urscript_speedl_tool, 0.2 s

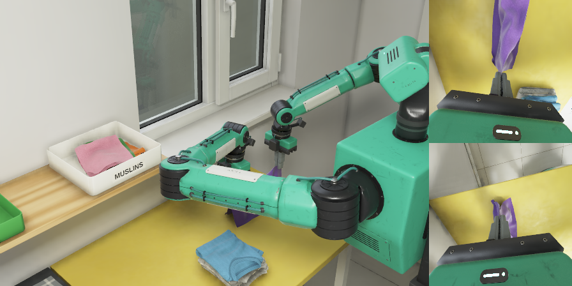R 229 1005 1623, 0 100 0, 69 0 -73, 2. L 60 1005 1469, -1 100 0, 65 0 -76, 2. Base. Camera 1907, 0 49 87, 100 0 0

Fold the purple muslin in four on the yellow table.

speedl(in_tool([0.002, -0.025, -0.074, 0.00, 0.00, 0.03]), a=5) # right
rq_move(255) # right
speedl(in_tool([-0.013, -0.032, -0.073, 0.00, 0.00, -0.07]), a=5) # left
rq_move(243) # left
set_base([0.000, 0.000, 0.00])
